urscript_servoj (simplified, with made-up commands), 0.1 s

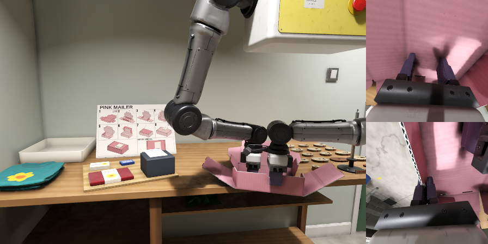R joints -12 13 -69 104 -7 -88 1, 84 12 47, 0 0 -100, 93 -37 0, 6. L joints 8 20 -73 97 14 -80 -41, 211 40 15, 0 0 -100, -93 37 0, 50. Torso joints 553. Base. Camera -626 418 366, 98 -11 -15, -11 -99 1
right: servoj([-0.2077, 0.2340, -1.2021, 1.8186, -0.1158, -1.5272, 0.0188])
right: rq_move(239)
left: servoj([0.1417, 0.3501, -1.2659, 1.6866, 0.2417, -1.3970, -0.7120])
left: rq_move(119)
set_torso([0.553])
set_base([0.000, 0.000, 0.0000])

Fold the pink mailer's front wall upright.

right: servoj([-0.2043, 0.2384, -1.1964, 1.8284, -0.1059, -1.5322, 0.0131])
right: rq_move(234)
left: servoj([0.1418, 0.3455, -1.2678, 1.6637, 0.2373, -1.3802, -0.7151])
